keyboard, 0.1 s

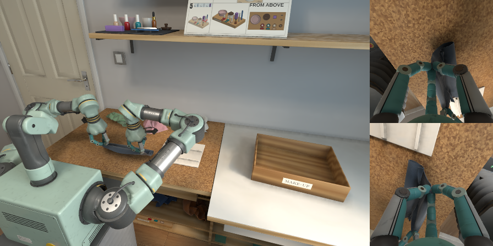R -216 593 816, 5 99 17, -47 17 -87, 2, tips 0 -10 144, 8 4 143, -7 4 143. L -416 593 875, 5 98 17, 3 -17 98, 2, tips 0 10 144, 7 -4 143, -8 -4 143. Base. Camera 666, 0 47 88, 100 -1 0

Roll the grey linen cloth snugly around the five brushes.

R> r2 w1 x2 L> r2 w2 x2
